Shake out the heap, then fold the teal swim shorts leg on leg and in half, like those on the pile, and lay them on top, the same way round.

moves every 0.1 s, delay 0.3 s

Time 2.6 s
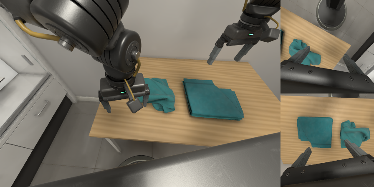C554 R582570342500600500402500483110e618487291 L487583298500600500402500482110e428498304 E490553

hold
R500498500 L500498500
R500494500e500494500 L500494500e500494500
R500487500e500487500 L500487500e500487500
R500480500e500480500 L500481500e500481500
R500475499e499477499 L499475499e499477499
R500472499e499475498 L499472499e499474498
R499474499e499476499 L500474499e499475499
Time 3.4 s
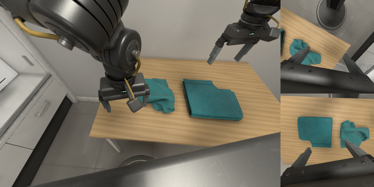C554 R582569342500600500402500483110e618487291 L488583298500600500402500482110e428498304 E490553

R499476500e500477500 L500477500e500477500
R500478500e500477501 L500478500e500478500
R500478500e500477500 L500478500e500477500
R500477500e500477500 L500477500e500477500
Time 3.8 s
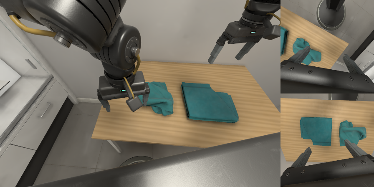C554 R582568342500600500402500483110e618486290 L487581298500600500402500482110e427497304 E490553

R500476500e500477500 L500477500e500477500
R500476500e500477500 L500476500e500477500
R499478500e500477500 L500477500e500477500
R500479500e500478501 L500478500e500478500
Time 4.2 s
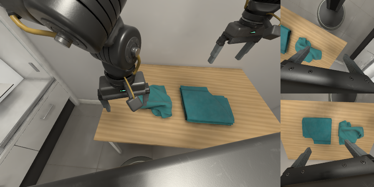C554 R582568342500600500402500483110e617485290 L487581298500600500402500482110e427496304 E490553

R500478500e500478500 L500478500e500478500
R500478500e500478500 L499479500e500478500
R500477499e500478500 L500478499e500478500
R500478499e500478500 L500478499e500478501
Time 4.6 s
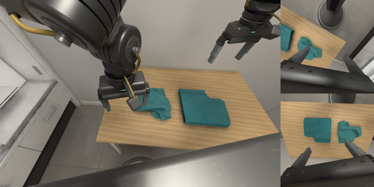C554 R582568342500600500402500483110e617485291 L488581298500600500402500482110e427496304 E490553

R500481500e501480502 L500481500e501480502
R500488500e502484503 L499488500e501485503
hold
hold
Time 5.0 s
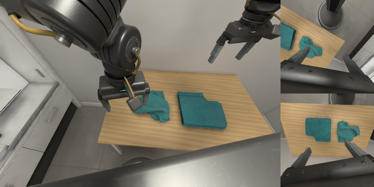C554 R582568342500600500402500483110e618485290 L488581298500600500402500482110e427496304 E490553

hold
R499498500 L500498500
hold
hold
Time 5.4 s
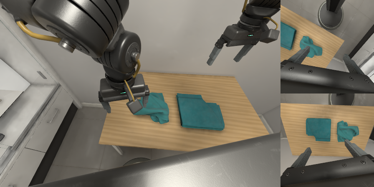C554 R582570342500600500402500482110e618488291 L487584298500600500402500483110e428498305 E490553

B500500495
B500500482
R501500500 L501500500 B500500463
R503500499 B500500447
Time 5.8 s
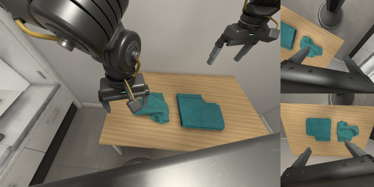C554 R582570342500600500402500483110e618487291 L487583298500600500402500482110e428498305 E490553

B500500439
R504500498 L503499499 B500500438
B500500447
R498499499 B500500462
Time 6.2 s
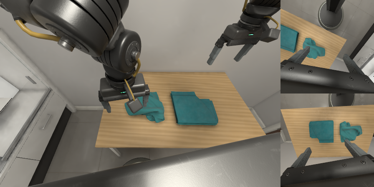C554 R582570342500600500402500483110e619487291 L488583298500600500402500482110e428498304 E490553

B500500481
R495499501
L496500501
hold
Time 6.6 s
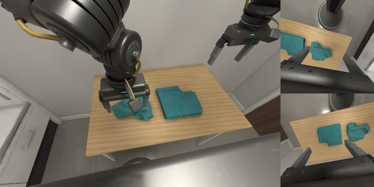C554 R582570341500600500402500483110e617487291 L487583298500600500402500482110e427498305 E490553

L500500500
hold
hold
hold
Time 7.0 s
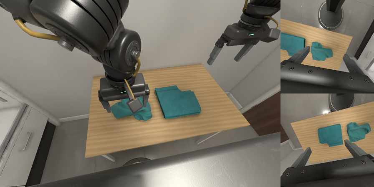C554 R582570342500600500402500483110e619487291 L487583298500600500402500482110e428498304 E490553

hold
hold
L501500500
L504501499500499498500
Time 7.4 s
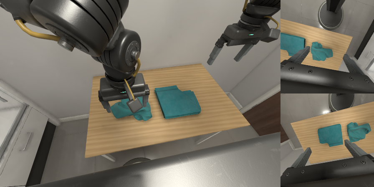C554 R582570342500600500402500483110e618487291 L487583298500600500402500482110e427498305 E490553

L509503498499498496500
L514504498499497493500
L519505497498497490500
L524506496497495488500e495522512
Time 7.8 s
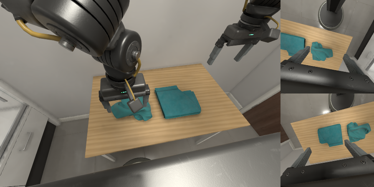C554 R582570342500600500402500483110e618487291 L488583298501600500402501482110e428498305 E490553

L530506494496493485500e495528515
L536504493495491482500e494533516
L540501493493489480500e492534515
L543497492491486477500e492541515
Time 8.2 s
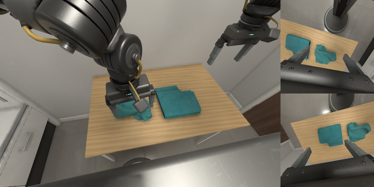C554 R582570342500600500402500483110e618487291 L495585297513599498403512477110e426504308 E490553

L546491493489484475500e491546515
L547485494486481473500e491551514
L545479497483479472500e491555512
L544473501479476470500e489561510
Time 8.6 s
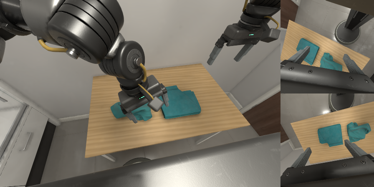C554 R582570342500600500402500483110e618487291 L510586294538592493414533461110e424517314 E490553

L539467506475473469500e491565506
L533462514471471468500e490568502
L524459522467470468500e492570497
L514459532463469467500e493573491
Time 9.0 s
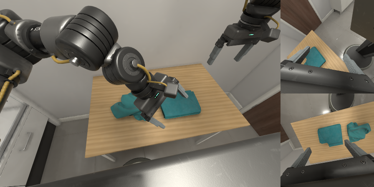C554 R582570342500600500402500483110e618487291 L528579292571569490444547432110e421538319 E490553

L502462542460468467500e492574486
L490469551458467467500e494574480
L478478557455467467500e497575474
L466490561453467467500e498572469
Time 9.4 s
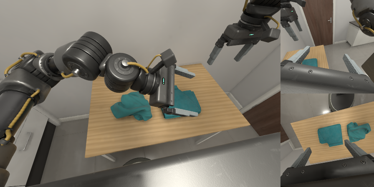C554 R582570342500600500402500483110e618487291 L538565298593536500488529405110e418564318 E490553

L454505564452466466500e499570462
L445521562452466467500e499566458
L437536557451466467500e501563453
L431549548452466468500e503558450
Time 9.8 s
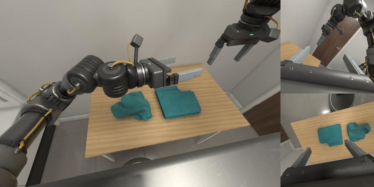C554 R582570342500600500402500483110e618487291 L534554319595503532531466411110e416591309 E490553

L427562539453465468500e504554447
L424573530453463467500e506549445
L421580520454461466500e508543444
L417584511455458465500e510536445
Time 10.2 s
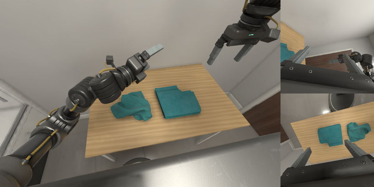C554 R582570342500600500402500483110e618487291 L512564342571500570530409470110e415615292 E490553

L415585502456455463500e510529450
L420577495461454464500e508520460
L429569489467455467500e504513470
L437560486473457471500e500508478
